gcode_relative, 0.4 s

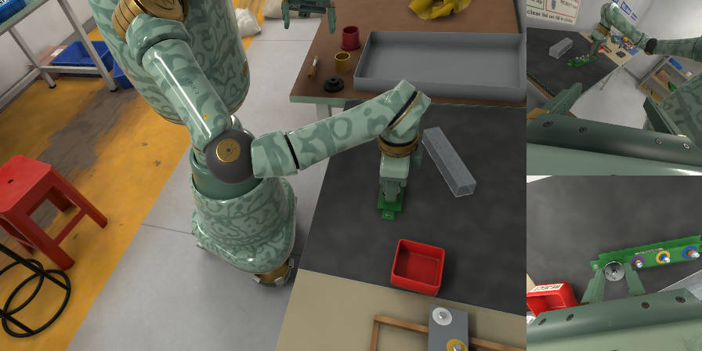R 499 -379 50, 0 0 -100, 18 98 0, 35. L 335 48 199, 7 -96 -28, -94 -15 31, 110. Base. Camera 398 -884 682, -20 64 -74, 98 10 -18

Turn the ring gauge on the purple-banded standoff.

T1 G91 G1 X0.3 Y0.0 Z1.0 A0.5 B0.0 C46.1 S46.6
